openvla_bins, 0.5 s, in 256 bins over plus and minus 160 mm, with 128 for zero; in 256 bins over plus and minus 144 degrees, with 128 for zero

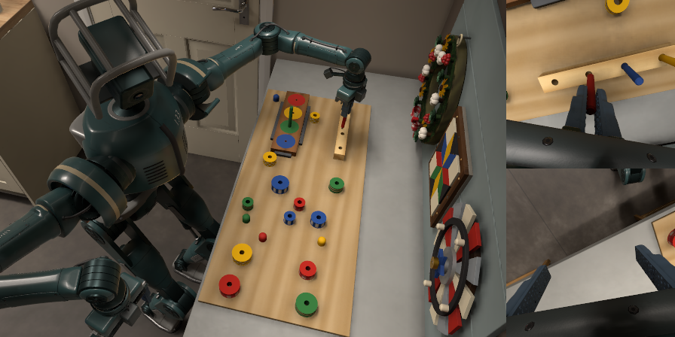R -260 321 873, 0 63 78, 47 -68 56, 110. L 313 -192 1415, 0 62 79, 65 -60 47, 11. Base. Camera 1121, 0 -63 -78

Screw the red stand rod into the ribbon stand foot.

128 128 128 128 128 128 255 97 93 146 128 102 95 0 128 128 128
